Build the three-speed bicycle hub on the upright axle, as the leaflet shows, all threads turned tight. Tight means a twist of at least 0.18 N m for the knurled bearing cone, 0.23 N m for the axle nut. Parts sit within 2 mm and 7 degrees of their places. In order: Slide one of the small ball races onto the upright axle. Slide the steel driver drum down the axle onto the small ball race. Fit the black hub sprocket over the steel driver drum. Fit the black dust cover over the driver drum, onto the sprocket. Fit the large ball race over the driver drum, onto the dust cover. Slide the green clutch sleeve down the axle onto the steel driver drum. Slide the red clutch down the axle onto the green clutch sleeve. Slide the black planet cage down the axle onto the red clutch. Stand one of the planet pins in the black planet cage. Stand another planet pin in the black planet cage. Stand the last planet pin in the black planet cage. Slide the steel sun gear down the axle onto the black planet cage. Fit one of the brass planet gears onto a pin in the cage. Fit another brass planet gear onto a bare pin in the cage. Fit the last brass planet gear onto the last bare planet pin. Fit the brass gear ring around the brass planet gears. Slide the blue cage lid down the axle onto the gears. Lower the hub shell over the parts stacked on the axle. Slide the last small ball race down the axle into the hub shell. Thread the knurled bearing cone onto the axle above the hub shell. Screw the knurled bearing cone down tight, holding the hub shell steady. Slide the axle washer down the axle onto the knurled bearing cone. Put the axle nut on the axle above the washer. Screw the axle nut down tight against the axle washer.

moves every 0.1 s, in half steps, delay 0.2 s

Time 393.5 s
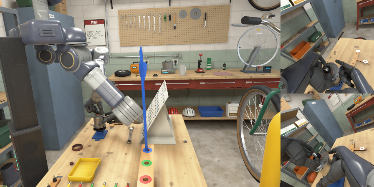C515 R436612518405529487487500599072t515487623i515606624m506543574r490540566l479539559e482567430 L433603518514598516578500437013t520473608i517435609m507455563r490457556l478458551e437522557

hold
hold
hold
hold
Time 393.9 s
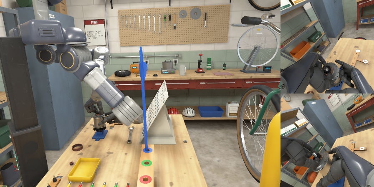C515 R436612518405529487487500599072t515487623i515606624m506543574r490540566l479539559e482567430 L433603518514598516578500437013t520473608i518435609m507455563r490457556l478458551e437522557

hold
hold
R498500499500504500500t500502501i500494502
R498498499500510500500t500505501i500489502
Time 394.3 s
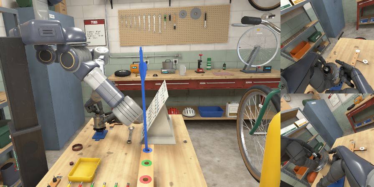C515 R436612518405529487487500599072t515487623i515606624m506543574r490540566l479539559e482567430 L433603518514598516577500437013t519473608i518435609m507455563r490457556l478458551e437522557

R498498499500514500500
R498500499500512500500t500507501
R498498499500508500500i500496500
Ri500496500
